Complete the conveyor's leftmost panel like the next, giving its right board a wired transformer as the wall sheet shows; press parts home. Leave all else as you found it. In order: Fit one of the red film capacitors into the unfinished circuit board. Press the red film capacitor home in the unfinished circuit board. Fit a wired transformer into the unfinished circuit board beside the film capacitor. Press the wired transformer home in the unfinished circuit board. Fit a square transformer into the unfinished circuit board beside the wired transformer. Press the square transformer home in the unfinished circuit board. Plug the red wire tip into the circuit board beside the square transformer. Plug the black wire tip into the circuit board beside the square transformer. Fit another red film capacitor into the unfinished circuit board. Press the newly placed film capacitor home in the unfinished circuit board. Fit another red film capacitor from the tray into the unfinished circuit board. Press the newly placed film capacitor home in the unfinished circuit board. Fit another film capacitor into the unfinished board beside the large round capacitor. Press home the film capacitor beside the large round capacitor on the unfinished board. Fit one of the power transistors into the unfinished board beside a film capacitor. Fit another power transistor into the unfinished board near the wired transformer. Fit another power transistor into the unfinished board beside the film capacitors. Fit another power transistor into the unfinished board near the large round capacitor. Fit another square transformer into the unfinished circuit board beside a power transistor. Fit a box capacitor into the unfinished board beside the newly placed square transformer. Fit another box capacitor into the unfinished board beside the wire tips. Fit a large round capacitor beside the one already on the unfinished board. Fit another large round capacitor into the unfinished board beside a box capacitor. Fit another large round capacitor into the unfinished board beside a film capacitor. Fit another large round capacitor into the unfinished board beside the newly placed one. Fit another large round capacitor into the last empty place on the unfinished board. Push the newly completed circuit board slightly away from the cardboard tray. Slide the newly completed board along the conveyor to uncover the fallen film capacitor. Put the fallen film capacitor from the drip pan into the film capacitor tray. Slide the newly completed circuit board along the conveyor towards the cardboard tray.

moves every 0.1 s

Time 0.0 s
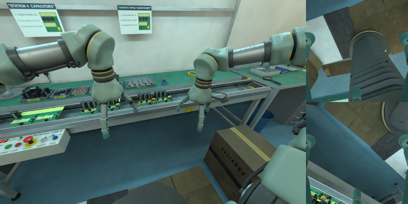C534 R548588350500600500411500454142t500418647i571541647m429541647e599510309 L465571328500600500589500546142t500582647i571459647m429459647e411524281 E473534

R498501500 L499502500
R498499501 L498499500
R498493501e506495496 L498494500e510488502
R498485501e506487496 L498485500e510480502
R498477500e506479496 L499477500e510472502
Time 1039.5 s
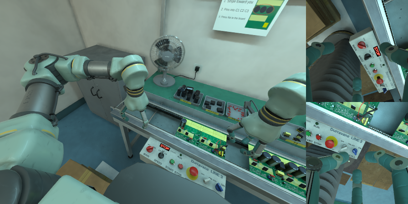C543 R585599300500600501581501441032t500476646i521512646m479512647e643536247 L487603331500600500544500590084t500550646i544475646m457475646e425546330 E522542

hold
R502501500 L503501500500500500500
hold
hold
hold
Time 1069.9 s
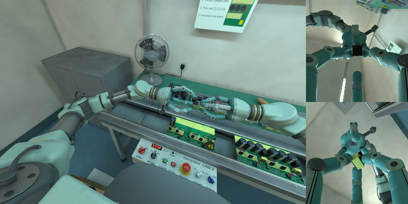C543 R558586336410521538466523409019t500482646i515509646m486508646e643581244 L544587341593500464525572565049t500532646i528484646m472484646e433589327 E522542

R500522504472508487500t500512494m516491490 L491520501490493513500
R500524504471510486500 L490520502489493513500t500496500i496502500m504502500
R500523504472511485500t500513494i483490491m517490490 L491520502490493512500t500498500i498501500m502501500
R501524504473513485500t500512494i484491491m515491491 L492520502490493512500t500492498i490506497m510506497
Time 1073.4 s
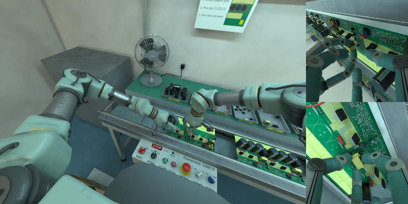C543 R556640342500600503401501487018t500482646i515508646m486508646e600544289 L537635343581558492442581494035t500526646i522487647m477487647e438561334 E522542

R502509499498500499500
R502509498497500499500
R502509498497500499500
R502509498498500498500
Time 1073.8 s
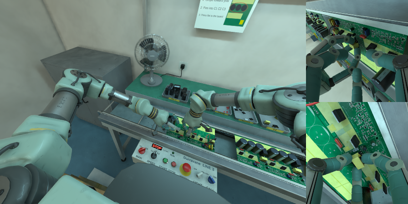C543 R556643342501600500401501487018t500482646i515508646m486508646e598547291 L537635343581558492442581494035t500526646i522487647m477487647e438561334 E522542

R503507499
R502505498
R502503498
R502503498
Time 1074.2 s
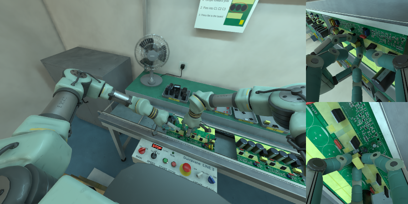C543 R556645342502600499401502487018t500482646i515508646m486508646e597548291 L537635343581558492442581494035t500526646i522487647m477487647e438561334 E522542

hold
R503502498
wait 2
R502502499
hold
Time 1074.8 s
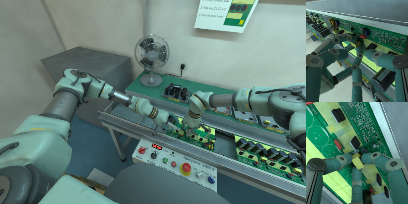C543 R556645343502600499401502487018t500482646i515508646m486508646e597549291 L537635343581558492442581494035t500526646i522487647m477487647e438561334 E522542

R502502498t500513494i483491491m516490491
Rt500515492i480490488m518489489
R502501497t500517491i478489487m520488487
Rt500518491i477488486m521487487
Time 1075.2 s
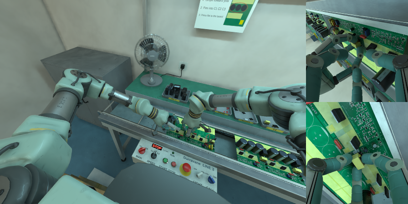C543 R556645343502600499401502487017t500483645i515509646m486508646e597549291 L537635343581558492442581494035t500526646i522487647m477487647e438561334 E522542

Rt500512494i484491491m515491491
R503501498
R503502498
hold
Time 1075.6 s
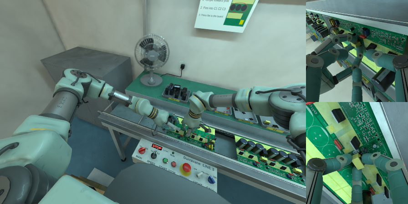C543 R556645342502600499401502487018t500483646i515509646m486508646e597549291 L537635343581558492442581494035t500526646i522487647m477487647e438561334 E522542

R502502498
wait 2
R502502498
R503503498
hold
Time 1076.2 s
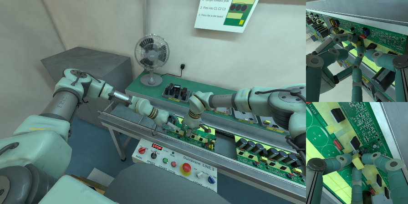C543 R556646342502600499401502487018t500483646i515509646m486508646e597549291 L537635343581558492442581494035t500526646i522487647m477487647e438561334 E522542

hold
hold
R502503498t500518491i478487486m522487486
R502504498t500520489i475485483m525486483
R502505498
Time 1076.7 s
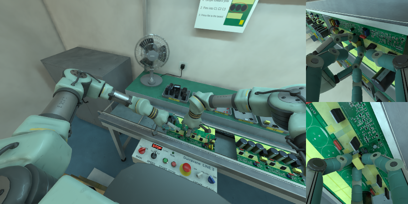C543 R557646343502600499401502487017t500483645i515509646m486508646e597549291 L537635343581558492442581494035t500526646i522487647m477487647e438561334 E522542

R502507498t500523487i471483479m528484480
R502508498t500525485i468482475m530482476
R502508498t500528482i465480471m533481472
R503508498
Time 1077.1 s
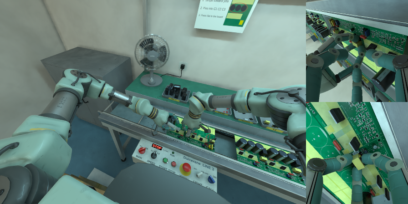C543 R557647343502600499401502487017t500483645i515509646m487508645e597550292 L537635343581558492442581494035t500526646i522487647m477487647e438561335 E522542

hold
Rt500527483
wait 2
R502505498
R502503498t500521488i472484480m526485481
Rt500507497i490494495m510494495
Rt500499500i501500500m499500500
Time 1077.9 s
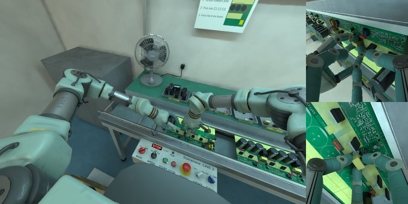C543 R557647343502600499401502487017t500483645i515509646m487508645e597550292 L537635343581558492442581494035t500526646i522487647m477487647e438561334 E522542

Rt500498500i501501500m499501500
R502502497
R502500498
R502496498
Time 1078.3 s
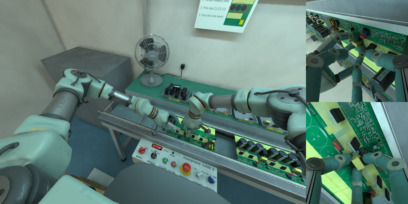C543 R557647342503600499401502487022t500481645i517510646m485509646e597550291 L537635343581558492442581494035t500526646i522487647m477487647e438561334 E522542

R502491498
R502486498t500501500
R503482498t500502499m501499499
R503482497t500501500i501500500m498501500
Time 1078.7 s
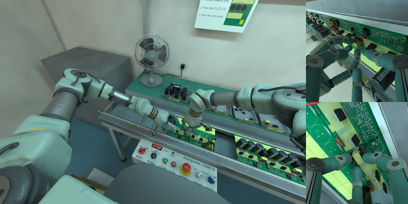C543 R556642343502600499401502487021t500482645i517510646m486509645e597546291 L537635343581558492442581494035t500526646i522487647m477487647e438561334 E522542

R503487497t500499501m497501501
Rt500497501
Rt500497501i501501500m497501501
R502501499t500498501
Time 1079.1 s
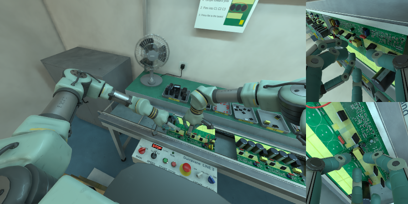C543 R557638342502600499401502487024t500480646i517510646m483510646e598543290 L537635343581558492442581494035t500526646i522487647m477487647e438561334 E522542

hold
R502501498
R502499498 L505496493t500504500i504498500m497498500
R503489498 L504479493t500513500i511494500m489494500
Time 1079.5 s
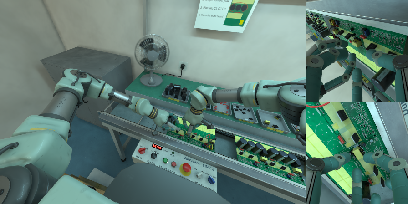C543 R556638342502600499401502487026t500479647i518511646m482511646e598543290 L537634343581558492442581494036t500526646i522487647m477487647e438561334 E522542

R503477498 L502461493502502502500t500520500i518490500m482490500
R503469497 L496459491510508505500t500520500i519489500m482489500
R504469495500499500500t500496500i504502500m496502500 L489471488518514509500
R507472490500495500500 L484484486522518511500t500507500
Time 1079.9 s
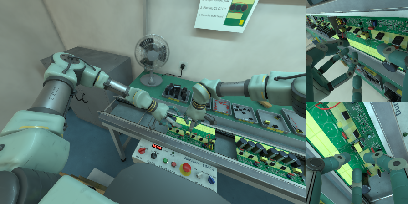C543 R557628342502600500401502487027t500478647i518511646m481511646e600536288 L533622342578563492438578508079t500548647i541476647m459477647e438544334 E522542

R511476485499490500500 L482489487522519512500e466488487
R515480479499486500500 L481491488520519513500e457505486
R518484476500483500500 L480491489520520513500e451518486
R519487474500482500500 L478491490520521513500e449522485
